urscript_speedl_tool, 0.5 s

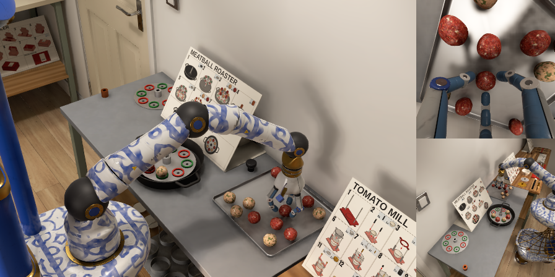R 246 1199 1206, -2 100 0, -56 -1 83, 45, tips 0 -30 147, 27 16 146, -27 15 147. Base. Camera 1235, 0 61 79, 100 0 0

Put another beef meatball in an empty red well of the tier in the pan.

speedl(in_tool([0.000, 0.001, 0.015, 0.00, 0.00, 0.00]), a=5)
rq_move(217)
set_thumb([0.000, 0.009, 0.000])
set_index([-0.008, -0.006, -0.002])
set_middle([0.010, -0.006, -0.002])
set_base([0.000, 0.000, 0.000])
